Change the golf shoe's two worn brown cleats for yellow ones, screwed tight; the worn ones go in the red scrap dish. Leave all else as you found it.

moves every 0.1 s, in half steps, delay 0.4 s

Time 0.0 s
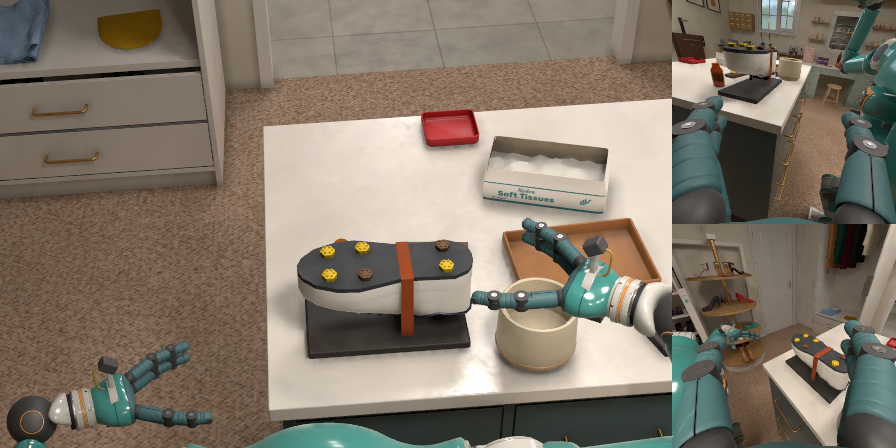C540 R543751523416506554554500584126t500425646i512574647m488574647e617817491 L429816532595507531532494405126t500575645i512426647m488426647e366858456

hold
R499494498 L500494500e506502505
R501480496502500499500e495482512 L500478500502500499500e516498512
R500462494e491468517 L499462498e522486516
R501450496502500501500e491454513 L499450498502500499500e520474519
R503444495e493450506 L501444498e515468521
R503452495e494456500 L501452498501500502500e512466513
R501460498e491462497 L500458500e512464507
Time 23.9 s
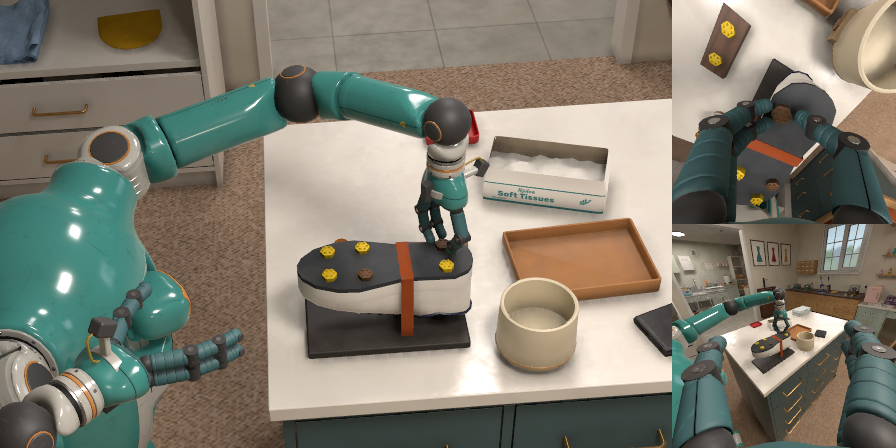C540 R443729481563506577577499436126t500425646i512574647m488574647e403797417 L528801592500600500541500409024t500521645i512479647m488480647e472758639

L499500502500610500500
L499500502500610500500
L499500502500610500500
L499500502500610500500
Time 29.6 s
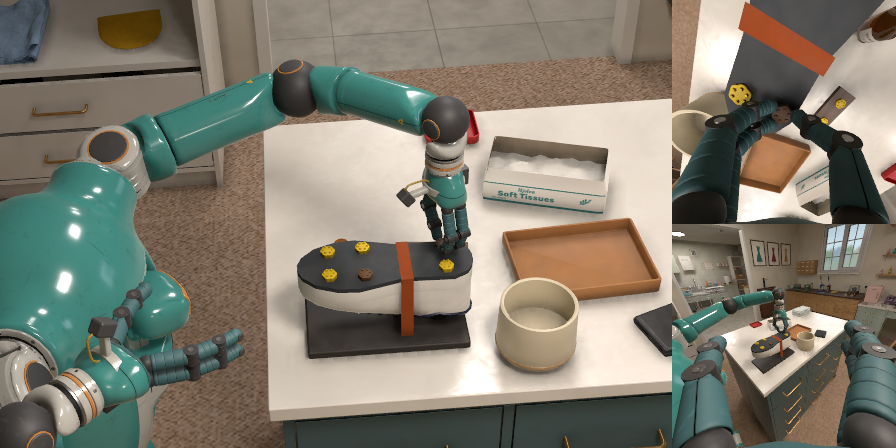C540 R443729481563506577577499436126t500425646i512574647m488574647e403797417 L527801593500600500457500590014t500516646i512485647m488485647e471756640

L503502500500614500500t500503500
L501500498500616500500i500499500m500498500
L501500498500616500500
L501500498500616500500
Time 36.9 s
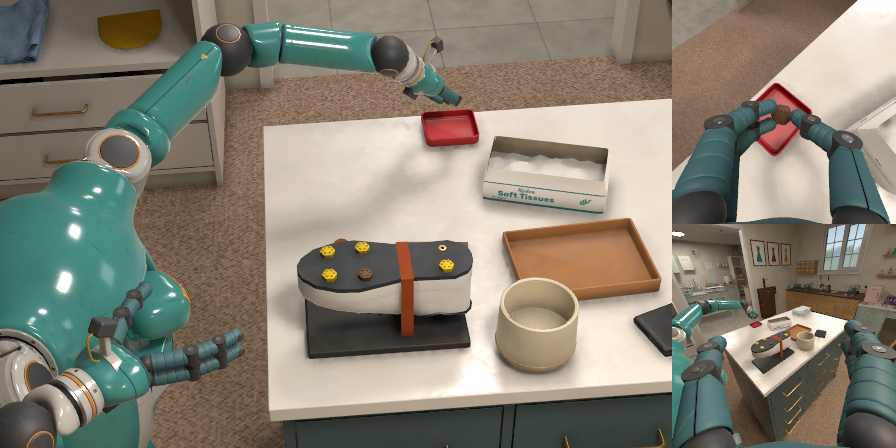C540 R443729481563506577577499436126t500425646i512574647m488574647e403797417 L541816715551572546567500426014t500515646i512484647m488484646e438759678

L511522519509502489500
L516540528515504484500
L518554532519506479500e510530497
L511560524515504484500
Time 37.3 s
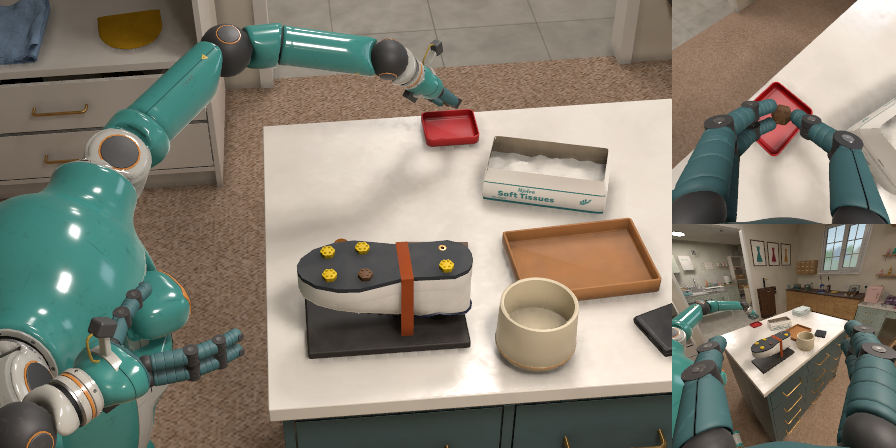C540 R443729481563506577577499436126t500425646i512574647m488574647e403797417 L541817715552572546567500426014t500516645i512484647m488484646e438759678

L507554513507502491500t500491497i500508497m500507498
L503540505504502495500t500493498i500506498m500506499
L502524501
L500510500
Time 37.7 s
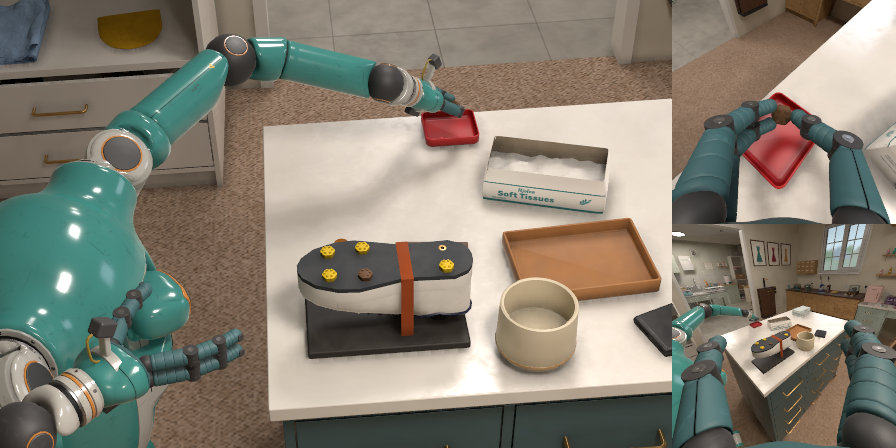C540 R443729481563506577577499436126t500425646i512574647m488574647e403797417 L545827721562559552564500423014t500516645i512484647m488484646e440764678

L500504500t500492497
hold
hold
L499498502t500496499i500503499m500503499
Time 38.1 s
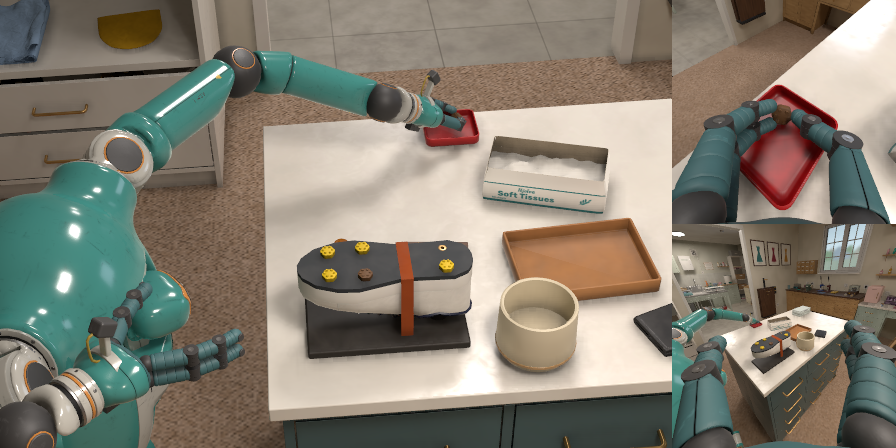C540 R443729481563506577577499436126t500425646i512574647m488574647e403797417 L545834722564556552563500423015t500516646i512484646m488484647e441770677

L500494500t500501500i500501500m500501500
L500478497496498505500t500502500i500498500m500498500
L499462489491498508500t500503500i500497500m500497500
L493444464480494512500t500503500i500496500m500496500
L484436436468486515500t500507500i500492500m500493500
L479444411465480515500i500495500
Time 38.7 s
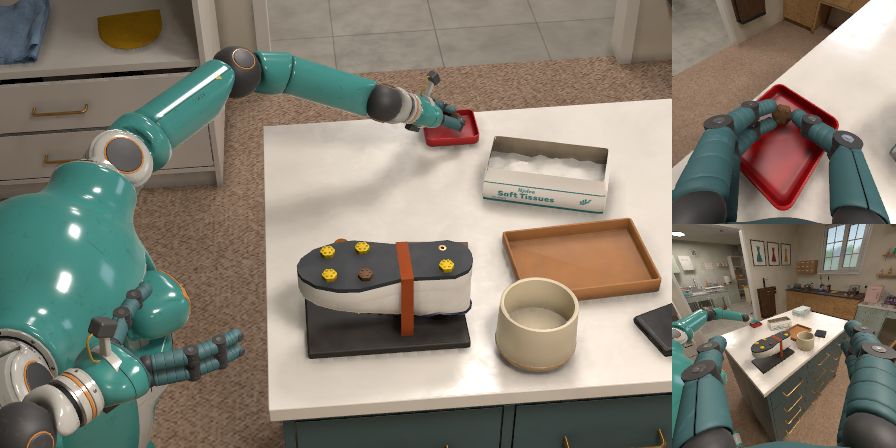C540 R443729481563506577577499436126t500425646i512574647m488574647e403797417 L545834722564556552564500423016t500517646i512484647m488484647e441770677

L477462397468478511500i500496500
L476478392475472503500
L475486390481468495500
L475492390483468489500e504484495
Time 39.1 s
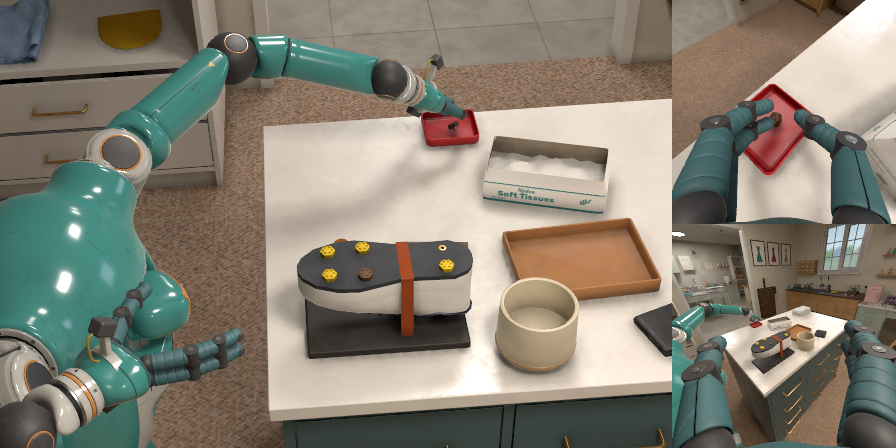C540 R443729481563506577577499436126t500425646i512574647m488574647e403797417 L544823715556568547568495427024t500521646i512480647m488480647e440762677

L475494390483466486500e505486494
L475498390480466489500e517494488
L476502392473466496500
L478504393466466504500
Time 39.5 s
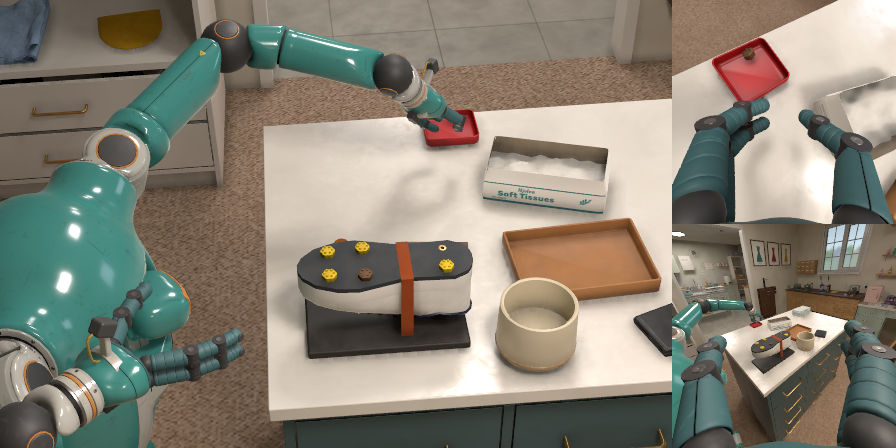C540 R443729481563506577577499436126t500425646i512574647m488574647e403797417 L538817691545578543581484444032t500525646i512476647m488476647e439757677

L477508397464466513500
L480508403462470519500
L483510409463472521500
L482514417465474521500
